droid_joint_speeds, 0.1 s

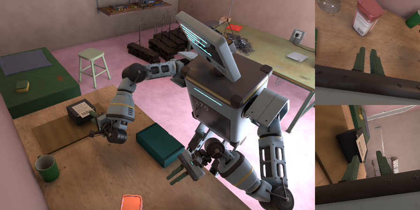R joints 128 10 -142 72 65 -114 47, 603 -351 1019, 9 -99 -10, 2 -10 100, 40. L joints 69 42 -43 132 30 -83 61, 531 164 1022, 79 -24 -57, -14 -97 21, 13. Torso joints 430. Base. Camera 902 460 1772, -52 -57 -63, -77 64 5

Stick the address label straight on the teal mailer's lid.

[-0.13, 0.09, -0.04, 0.01, -0.08, 0.07, 0.11, 0.63, 0.00, 0.00, 0.00, 0.00, 0.00, 0.00, 0.00, 0.88, 0.000, 0.000, 0.000, 0.00]
